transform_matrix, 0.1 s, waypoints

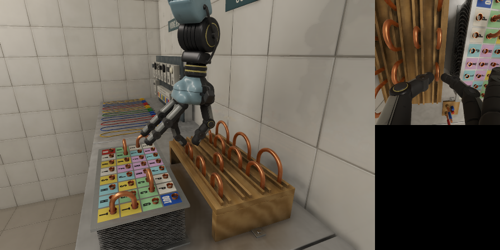R 703 -91 146, -11 0 -99, -99 1 11, 15, tips 0 -20 176, 30 123 159, 0 18 178, -30 125 157. Camera 511 -628 382, 31 89 -32, 94 -33 -2
matrix: -0.005 -0.994 -0.106 0.703 -1.000 0.005 -0.005 -0.091 0.005 0.106 -0.994 0.146; gripper: 0.015; thumb: 0.000 -0.020 0.176; index: 0.030 0.123 0.159; middle: 0.000 0.018 0.178; ring: -0.030 0.125 0.157

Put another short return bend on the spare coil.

matrix: -0.004 -0.996 -0.095 0.702 -1.000 0.004 -0.005 -0.091 0.005 0.095 -0.996 0.135; gripper: 0.016; thumb: 0.000 -0.021 0.176; index: 0.030 0.125 0.157; middle: 0.000 0.018 0.179
